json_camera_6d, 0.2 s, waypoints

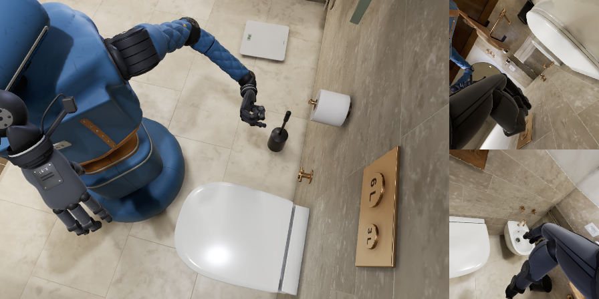R -272 93 587, 0 37 93, 50 80 -32, 96, tips 17 -13 122, 29 106 123, 6 107 125, -18 107 121. L 142 -96 1062, 66 59 -46, 74 -62 26, 0, tips 23 -44 81, 24 -47 124, 6 -44 75, -13 -40 67. Camera 1168, -1 -37 -93
{"right": {"position": [-0.272, 0.093, 0.587], "rotation": [0.863, -0.470, 0.183, 0.505, 0.803, -0.318], "gripper": 0.096, "thumb": [0.017, -0.013, 0.122], "index": [0.029, 0.106, 0.123], "middle": [0.006, 0.107, 0.125], "ring": [-0.018, 0.107, 0.121]}, "left": {"position": [0.142, -0.096, 1.062], "rotation": [0.133, 0.512, 0.849, 0.736, -0.624, 0.261], "gripper": 0.000, "thumb": [0.023, -0.044, 0.081], "index": [0.024, -0.047, 0.124], "middle": [0.006, -0.044, 0.075], "ring": [-0.013, -0.040, 0.067]}}

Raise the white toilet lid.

{"right": {"position": [-0.272, 0.093, 0.587], "rotation": [0.863, -0.470, 0.183, 0.505, 0.803, -0.317], "gripper": 0.096, "thumb": [0.017, -0.013, 0.122], "index": [0.029, 0.106, 0.124], "middle": [0.006, 0.107, 0.125], "ring": [-0.018, 0.107, 0.121]}, "left": {"position": [0.108, -0.074, 1.079], "rotation": [0.259, 0.388, 0.884, 0.805, -0.593, 0.025], "gripper": 0.000, "thumb": [0.023, -0.044, 0.081], "index": [0.024, -0.048, 0.124], "middle": [0.006, -0.044, 0.075], "ring": [-0.013, -0.040, 0.067]}}
